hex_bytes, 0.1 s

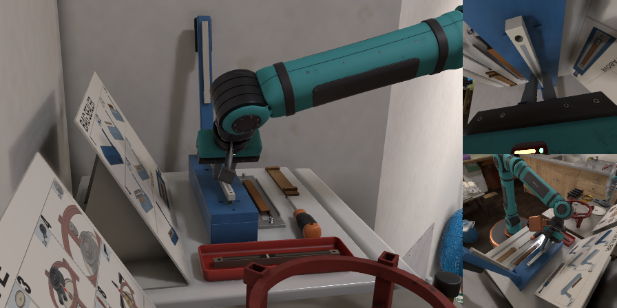R -11 340 931, -12 77 63, -98 0 -20, 12. Camera 429, 1 31 95, 100 -2 0

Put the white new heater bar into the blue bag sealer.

8138028187F57ED808E9E
